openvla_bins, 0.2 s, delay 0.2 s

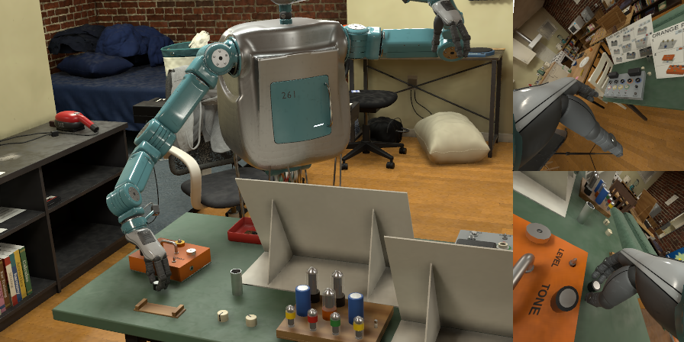R -249 277 1752, 5 95 31, 59 22 -78, 31, tips 15 24 125, 24 70 125, 6 69 125. L 533 -336 1952, 6 95 31, -41 -26 88, 96, tips 15 12 123, 21 -106 124, 4 -106 125. Base. Camera 807, -6 -95 -31

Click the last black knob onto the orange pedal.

128 128 128 128 128 128 33 128 135 128 128 121 128 128 121 128 128 128 128 128 128 128 255 128 128 128 128 128 128 128 128 128 128 128 128
